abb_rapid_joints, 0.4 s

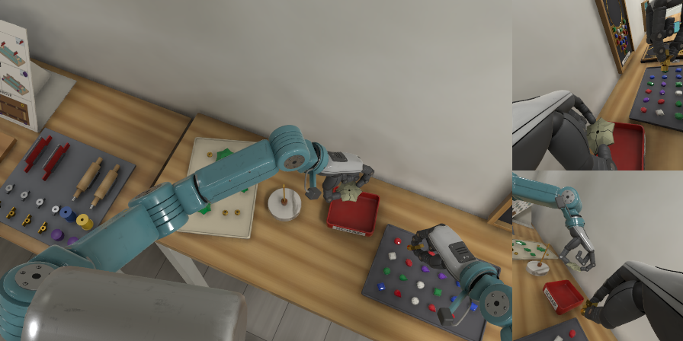R joints 69 75 -86 108 120 -21 -33, 461 -248 1051, 11 41 -91, 75 56 34, 0, tips 16 38 124, 17 55 125, 6 45 63. L joints 53 2 -47 71 45 -66 14, 530 -77 1010, -17 -24 -96, -80 60 -1, 25, tips 17 -20 106, 16 -74 108, 7 -45 63. Torso joints 416. Base. Camera 68 -161 2038, 37 25 -89, 45 -89 -7
T_ROB_R: MoveAbsJ [69.1,75.1,-86.4,108.2,120.4,-20.6,-32.9], vmax, fine, tool0;
T_ROB_R: g_MoveTo 0.0;
T_ROB_R: Set_thumb [15.7,38.2,124.3];
T_ROB_R: Set_index [17.1,55.3,125.2];
T_ROB_R: Set_middle [6.2,44.8,62.6];
T_ROB_L: MoveAbsJ [53.1,1.7,-47.3,71.5,45.4,-66.0,13.9], vmax, fine, tool0;
T_ROB_L: g_MoveTo 24.5;
T_ROB_L: Set_thumb [16.6,-19.9,106.4];
T_ROB_L: Set_index [16.4,-74.0,107.5];
T_ROB_L: Set_middle [6.6,-44.8,62.7];
Set_torso [415.6];
Set_base [0.0,0.0,0.0];

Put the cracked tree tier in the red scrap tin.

T_ROB_R: MoveAbsJ [69.2,75.2,-86.4,108.2,120.4,-20.6,-32.9], vmax, fine, tool0;
T_ROB_R: g_MoveTo 0.6;
T_ROB_R: Set_thumb [17.3,47.0,121.7];
T_ROB_R: Set_index [18.1,46.9,122.4];
T_ROB_R: Set_middle [6.2,44.8,62.5];
T_ROB_L: MoveAbsJ [53.1,-2.1,-52.1,59.0,46.7,-55.1,10.5], vmax, fine, tool0;
T_ROB_L: g_MoveTo 9.7;
T_ROB_L: Set_thumb [17.1,-25.7,105.3];
T_ROB_L: Set_index [16.8,-68.2,105.5];
T_ROB_L: Set_middle [6.6,-44.8,62.6];
